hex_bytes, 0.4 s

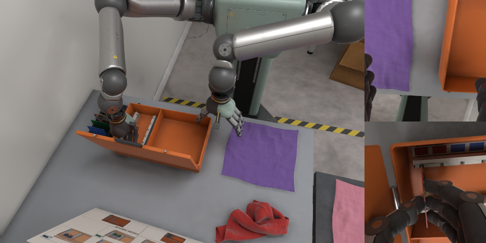R -278 813 468, -2 100 -2, 28 3 96, 0, tips 0 -8 144, 23 6 146, 0 6 146, -23 6 146. L 66 741 479, 0 100 0, -96 0 29, 126, tips 0 76 145, 23 -74 147, 0 -74 147, -23 -74 147. Base. Camera 896, -7 83 55, 100 9 0

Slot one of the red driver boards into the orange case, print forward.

7F380182E96D7FE803FFF8007EF81180080E80F80080F80C80080F80E804802802800800800000800800800800800800800800800800800800800800800
